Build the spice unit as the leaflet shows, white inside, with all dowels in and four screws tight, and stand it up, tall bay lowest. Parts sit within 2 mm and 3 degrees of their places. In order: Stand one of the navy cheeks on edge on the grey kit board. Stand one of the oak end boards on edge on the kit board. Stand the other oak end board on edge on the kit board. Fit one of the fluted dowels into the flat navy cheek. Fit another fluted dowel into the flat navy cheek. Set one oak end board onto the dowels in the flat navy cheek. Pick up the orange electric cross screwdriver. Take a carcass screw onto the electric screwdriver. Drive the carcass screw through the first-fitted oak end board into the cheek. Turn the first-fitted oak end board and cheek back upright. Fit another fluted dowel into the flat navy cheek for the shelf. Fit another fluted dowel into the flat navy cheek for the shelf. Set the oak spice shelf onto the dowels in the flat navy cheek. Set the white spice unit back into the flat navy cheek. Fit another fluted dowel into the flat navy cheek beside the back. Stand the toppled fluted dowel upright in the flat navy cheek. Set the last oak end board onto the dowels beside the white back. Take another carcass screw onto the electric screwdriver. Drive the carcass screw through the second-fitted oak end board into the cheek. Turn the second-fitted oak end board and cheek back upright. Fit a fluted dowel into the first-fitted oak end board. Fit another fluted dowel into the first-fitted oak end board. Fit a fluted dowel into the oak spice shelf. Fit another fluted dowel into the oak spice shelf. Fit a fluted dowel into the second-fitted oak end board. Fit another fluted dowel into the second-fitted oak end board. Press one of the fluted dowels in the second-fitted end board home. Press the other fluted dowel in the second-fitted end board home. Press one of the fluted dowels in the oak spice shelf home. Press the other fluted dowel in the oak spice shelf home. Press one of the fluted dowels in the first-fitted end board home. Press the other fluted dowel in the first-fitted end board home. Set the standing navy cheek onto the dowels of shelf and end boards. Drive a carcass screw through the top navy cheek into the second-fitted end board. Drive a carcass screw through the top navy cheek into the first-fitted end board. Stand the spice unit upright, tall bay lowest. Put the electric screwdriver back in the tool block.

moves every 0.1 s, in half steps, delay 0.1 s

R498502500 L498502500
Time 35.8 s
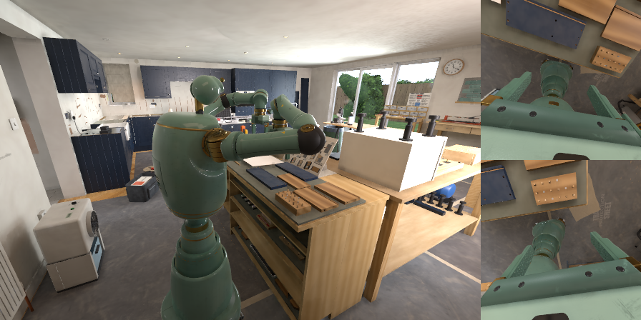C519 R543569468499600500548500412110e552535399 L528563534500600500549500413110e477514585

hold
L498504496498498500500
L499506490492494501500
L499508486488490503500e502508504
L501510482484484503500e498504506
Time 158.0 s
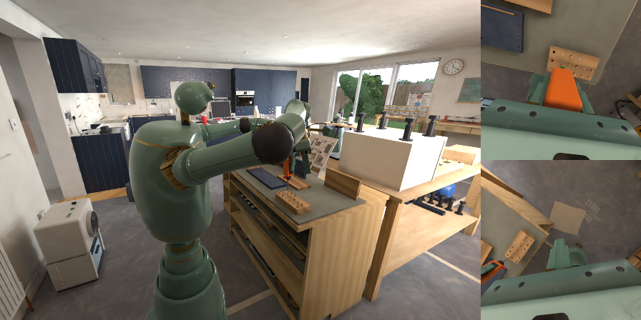C519 R560570417524597493473500404000e516526356 L563595493501600499542499409042e507545540

hold
hold
L500504500
L500494500
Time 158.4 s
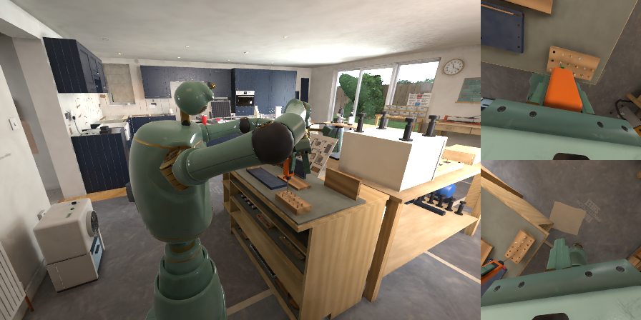C519 R560570417524597493473500404000e516526356 L563595493500600499542499409042e507546540

L500476500
L498458500
L496448500
L498442500
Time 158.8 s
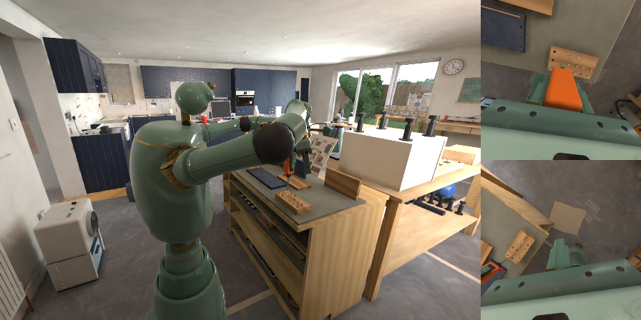C519 R561570417524597493473500404000e516526356 L563590493500600499542499409042e507542539

L500448498
L498460498
L498478500
hold
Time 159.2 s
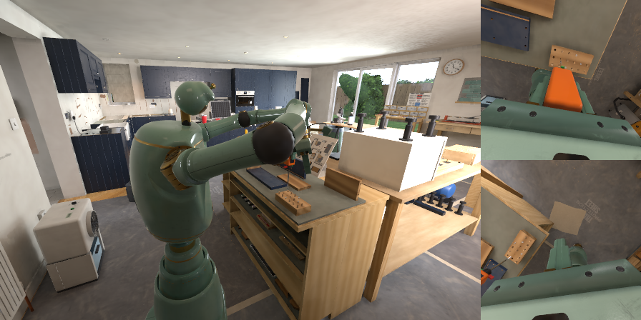C519 R561570417524597493473500404000e516526356 L563579493500600499542499409042e506536537

hold
hold
R502504494488492505540 L502492522500502494500
R509506489473482512540 L505482548499504490500
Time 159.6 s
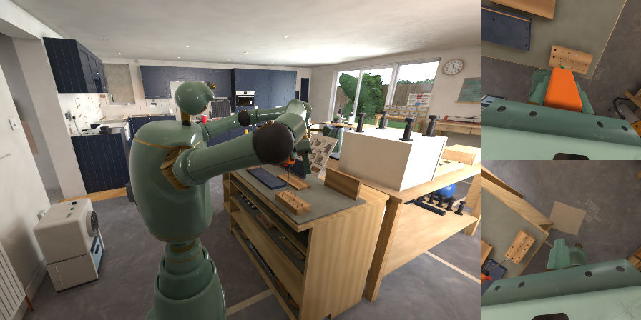C519 R561570417524597492474499403000e516526356 L563578493501600499542499409042e506535537

R517508483456468523540 L508466585495504482500
R526508476438456532519 L508452615496506476500
R532508472427450537500 L503438633496506472500
R536504470423448539500e514472611 L492434636498508470500
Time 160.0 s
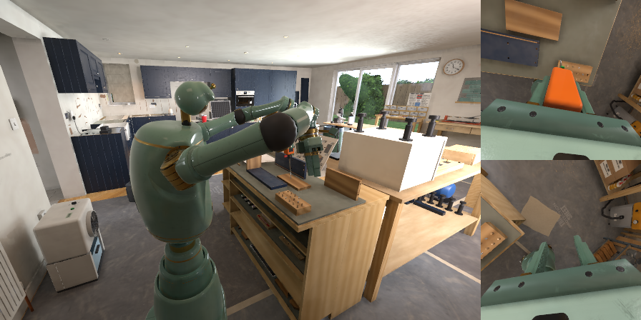C519 R566571412511591461505460408050e521523369 L565569514516599496538490408042e500535551

R538502469423446537500e508476611 L480432635502508466500
R540498469423446537500e507494597 L471432632504508466500
R542498473421446538500e508512583 L461436632507506464500
R546498475421444538500e512524561 L451440631509506463500
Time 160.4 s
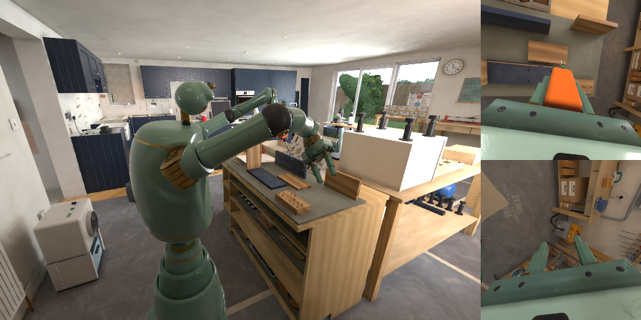C519 R574571405513560421551428454050e524519392 L561554543541591496528483406042e483536572

R548498477421444538500e513530537 L437444630511506463500
R550498479421444538500e515534511 L425446625513506463500
R549500483421444538500e519542483 L415452620517504461500
R549502487421444538500e519542459 L408460612521502461500
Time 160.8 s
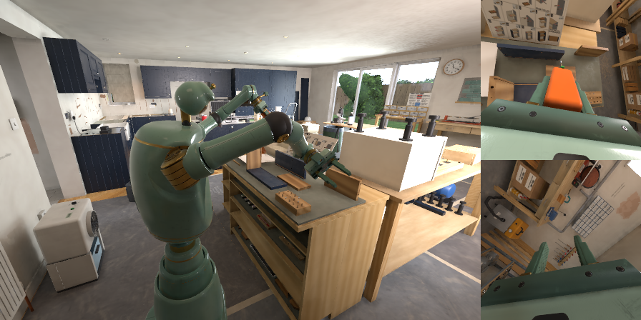C519 R584570401534521408576437514050e526525400 L549543568562578500520484403042e459543587

R547506491427448537500e517546433 L405468597523500464500
R543508493433452533500 L406476588522500468500
R534508494448462526500 L423486567518498475500
R522506496465474518500 L447492542513498483500
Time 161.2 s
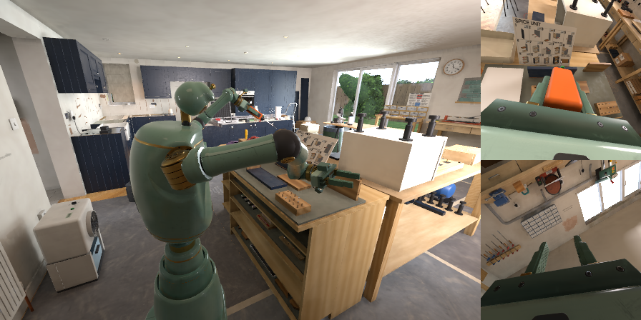C519 R595570399569487429570487570050e530536387 L526535593583555512516496401042e429551592

R510506499481484509500e496512468 L473498520509498491500
L489502507
R500504498498498500500 L498502500
hold
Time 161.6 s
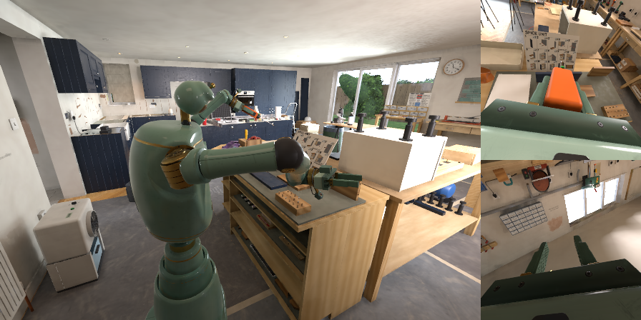C519 R597570399576484437563500577050e530540378 L521534597586549515517500401042e418553590

hold
hold
hold
hold
R498502498
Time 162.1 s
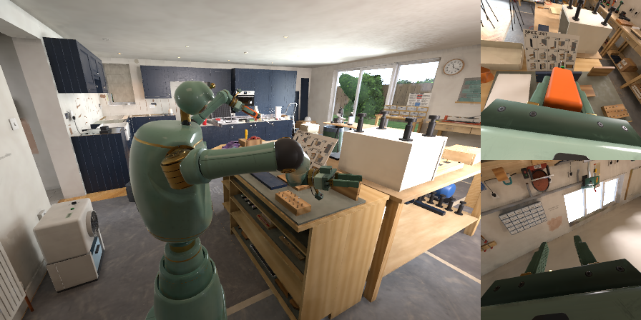C519 R598570399576483438563500577050e530540378 L521534597586550515517500401042e418553590

hold
hold
hold
R498498500e501512492 L498496500
R498484502e496536468 L496482500e490474495
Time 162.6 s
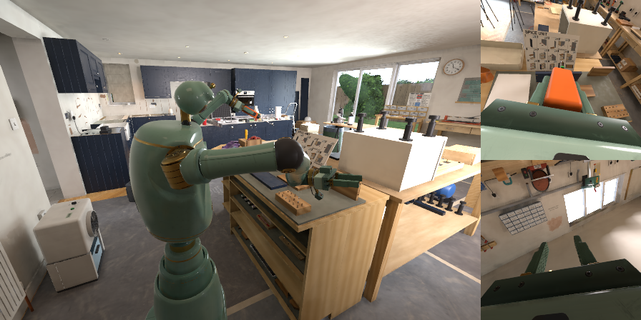C519 R597570399576483438563500577050e530540378 L521534597586550515517500401042e418553590

R498468500e491556453 L494466498500500498500e478444494
R496458496500500498500e485566459 L494458496e478436494
R496464498e480570471 L498462498e480436495
R500478500500498500500e477572484 L502474500e476436492
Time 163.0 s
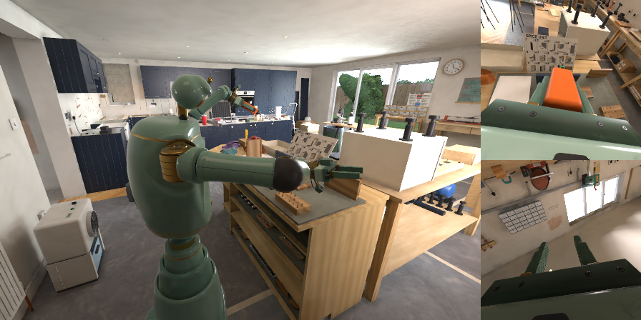C519 R597562399576484437564500577050e528551371 L521526597586549515517500401042e415543589

R502498498e478574494 L502494500e479452490
Re488550497 Le486476493
R500506498498500498500
hold
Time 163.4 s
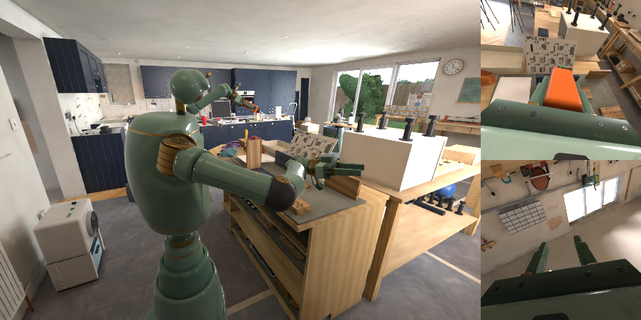C519 R597560399577484438563500577050e524564369 L521524597586549515517500401042e412534588

hold
L498500500500500500500
L498500498 B500501505
R498504500 B500503514
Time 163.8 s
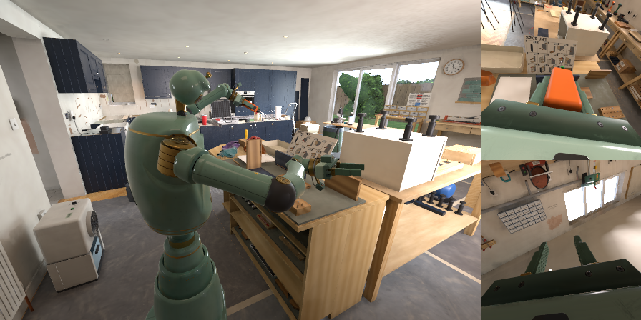C519 R598560399576483438563500577050e524564369 L521524597586549515517500401042e412534588

B500505523
B500508531
B499510539
B499511546
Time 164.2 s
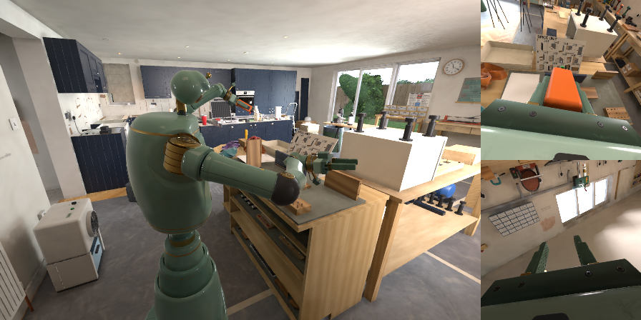C519 R600560412580483443558500581050e529565377 L511524605584549521523500403042e402534589

B499513555
B499515560
B499516566
B499517572
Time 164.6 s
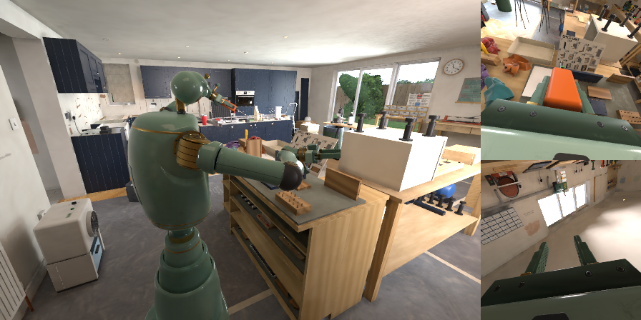C519 R603560451589483459542500591050e537565400 L480524624579549536541500409042e379534588

B498518575
B498520579
B498520580
R498502500 B498520582
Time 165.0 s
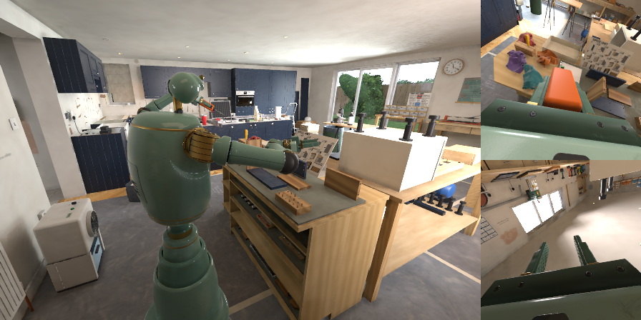C519 R595560499597483480520500598050e544565433 L436524639569549553561500421042e347534581

B498519582
B499519579
B499519578
B498518575
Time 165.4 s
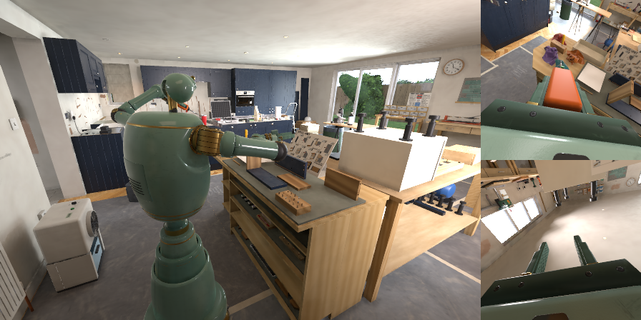C519 R576560547598483504495500600050e542565471 L387524643554549568579500438042e315534566

B498517570
B499516566
B499515560
B499513554
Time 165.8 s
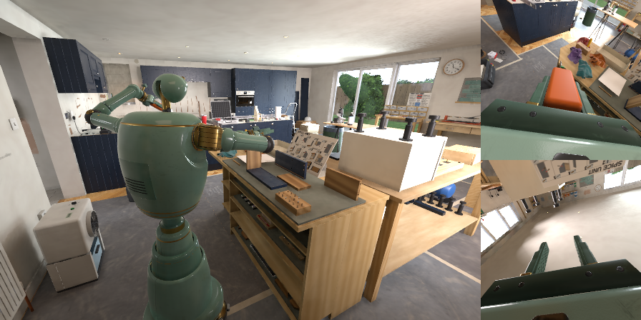C519 R550560583595483525475500597050e533565502 L345524637538549578590500456042e291534546

B500511546
B500510539
B499507529
B500505521
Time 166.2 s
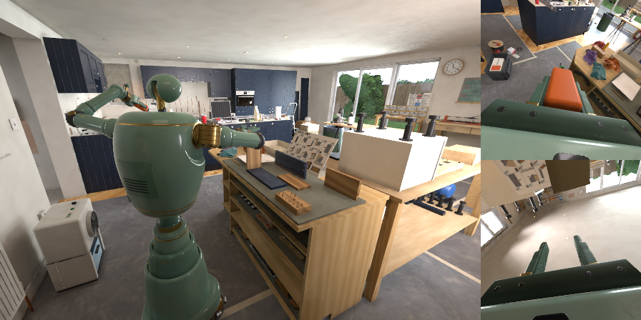C519 R531560602591483537462500593050e523565522 L320524630528549582595500468042e277534530

B500503513
hold
hold
hold
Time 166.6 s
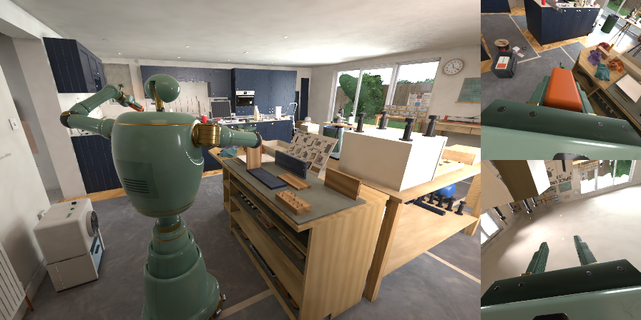C519 R526560606590483540459500591050e520565527 L315524627525549583596500471042e274534525

hold
hold
R502510500 L500500498
R506522502
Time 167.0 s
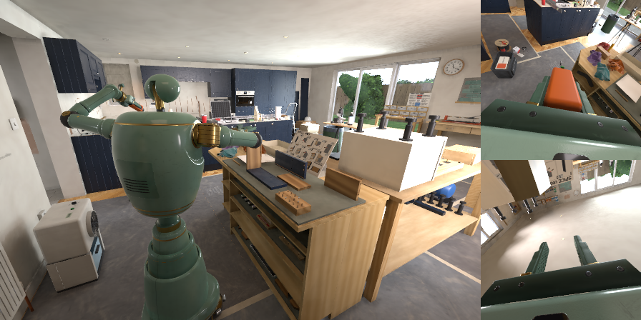C519 R526560606590483540459500591050e520565527 L315524627525549583596500471042e274534525

R508538507
R507546511
R507538509
R506528504502498500500
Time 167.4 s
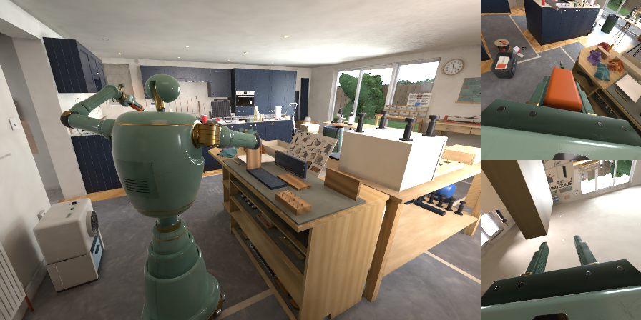C519 R528568608590483540459500591050e519567527 L315524627525549583596500471042e274534525

R502516502
R500508500
hold
hold
hold
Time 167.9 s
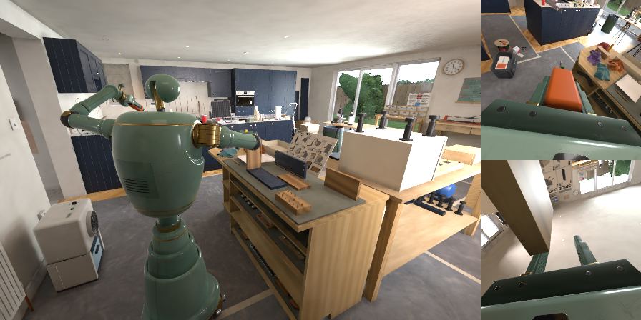C519 R528570609590483541459499591050e518568527 L315524627525550583596500471042e274534525

hold
hold
R500502500
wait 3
R502512494
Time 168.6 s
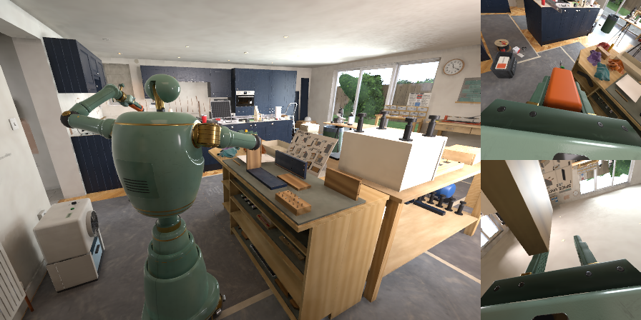C519 R528570609590483541459499591050e518568528 L315524627525549583596500471042e274534525

R505522490498500500500
R505540486498502500500
R505558486
R505576490e490528497
